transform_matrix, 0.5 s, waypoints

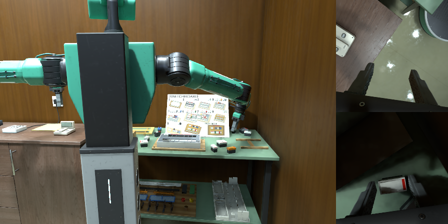R 619 -680 33, 12 20 -97, 85 -53 0, 56. L 440 412 257, 0 0 -100, -96 -27 0, 62. Base. Camera -892 -184 459, 98 -3 -20, -3 -100 -2
right matrix: 0.519 0.846 0.125 0.619 0.822 -0.534 0.200 -0.680 0.236 -0.001 -0.972 0.033; gripper: 0.056
left matrix: 0.270 -0.963 -0.005 0.440 -0.963 -0.270 0.004 0.412 -0.005 0.004 -1.000 0.257; gripper: 0.062
base: 0.000 0.000 0.000

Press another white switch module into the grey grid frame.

right matrix: 0.519 0.845 0.125 0.618 0.822 -0.534 0.199 -0.680 0.235 -0.001 -0.972 0.032; gripper: 0.025
left matrix: 0.270 -0.963 -0.005 0.440 -0.963 -0.270 0.003 0.412 -0.004 0.004 -1.000 0.257
